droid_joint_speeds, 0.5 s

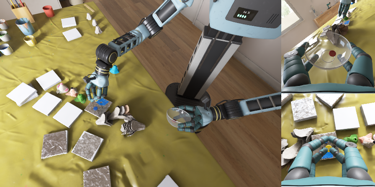R joints -7 34 27 91 34 -63 88, 469 -572 828, 55 -20 -81, -35 -94 0, 0, tips 19 -5 130, 19 8 130, -19 11 132, -19 -9 132. L joints 54 13 -101 74 -107 -14 -133, 480 -176 852, 37 -91 -21, -84 -23 -48, 92, tips 19 54 132, 19 -55 132, -19 -34 132, -19 34 132. Torso joints 718. Camera 754 -287 1426, -52 -11 -84, -26 96 3

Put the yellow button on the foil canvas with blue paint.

[0.00, 0.01, -0.01, -0.03, 0.01, 0.03, 0.00, 1.00, 0.000, 0.000, 0.000, 0.000, 0.000, 0.000, 0.000, 0.000, 0.000, 0.000, 0.000, 0.000, 0.00, 0.00, 0.00, 0.00, 0.00, 0.00, 0.00, 0.31, 0.000, 0.000, 0.000, 0.000, 0.000, 0.000, 0.000, 0.000, 0.000, 0.000, 0.000, 0.000, 0.000]
